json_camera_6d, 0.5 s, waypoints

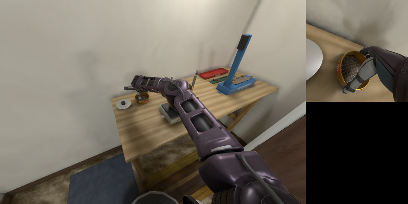R -84 -35 744, 1 76 65, 9 -64 76, 81, tips 13 -18 100, 18 95 101, 3 95 102, -11 92 101, -24 89 85. Base. Head -20 42. Camera 503, -1 -74 -67
{"arm": {"position": [-0.084, -0.035, 0.744], "rotation": [-0.996, -0.053, 0.073, 0.090, -0.645, 0.759], "gripper": 0.081, "thumb": [0.013, -0.018, 0.100], "index": [0.018, 0.095, 0.101], "middle": [0.003, 0.095, 0.102], "ring": [-0.011, 0.092, 0.101], "little": [-0.024, 0.089, 0.085]}, "base": [0.000, 0.000, 0.000], "head": [-0.350, 0.733]}

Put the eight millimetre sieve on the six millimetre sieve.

{"arm": {"position": [-0.077, -0.068, 0.711], "rotation": [-0.996, -0.050, 0.072, 0.087, -0.646, 0.758], "gripper": 0.081, "thumb": [0.012, -0.004, 0.104], "index": [0.018, 0.087, 0.103], "middle": [0.003, 0.087, 0.104], "ring": [-0.010, 0.089, 0.102], "little": [-0.024, 0.087, 0.087]}, "base": [0.000, 0.000, 0.000], "head": [-0.349, 0.733]}
